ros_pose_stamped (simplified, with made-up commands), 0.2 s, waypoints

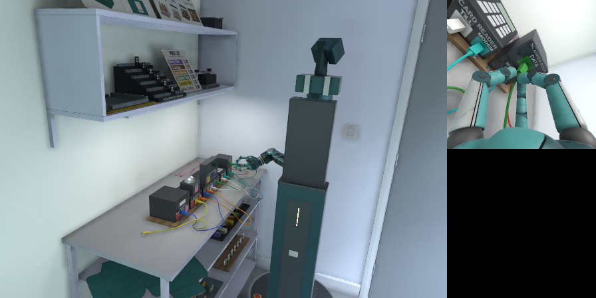R 229 487 948, 1 97 -23, 87 11 48, 8, tips 0 -19 151, 1 1 144, -15 9 151. Base. Camera -1652 -197 1671, 88 37 -30, 39 -92 4
pose: {position: {x: 0.2294, y: 0.4871, z: 0.9481}, orientation: {x: -0.396, y: -0.676, z: -0.539, w: 0.310}}
gripper: {position: 0.0083}
thumb: {thumb_x: 0.0000, thumb_y: -0.0190, thumb_z: 0.1514}
index: {index_x: 0.0010, index_y: 0.0006, index_z: 0.1436}
middle: {middle_x: -0.0149, middle_y: 0.0086, middle_z: 0.1512}
base: {forward: 0.0000, left: 0.0000, turn_left: 0.000}

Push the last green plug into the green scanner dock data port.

pose: {position: {x: 0.2293, y: 0.4852, z: 0.9476}, orientation: {x: -0.388, y: -0.672, z: -0.547, w: 0.313}}
gripper: {position: 0.0081}
thumb: {thumb_x: 0.0000, thumb_y: -0.0188, thumb_z: 0.1513}
index: {index_x: 0.0019, index_y: 0.0005, index_z: 0.1440}
middle: {middle_x: -0.0145, middle_y: 0.0088, middle_z: 0.1511}
base: {forward: 0.0001, left: 0.0000, turn_left: 0.001}
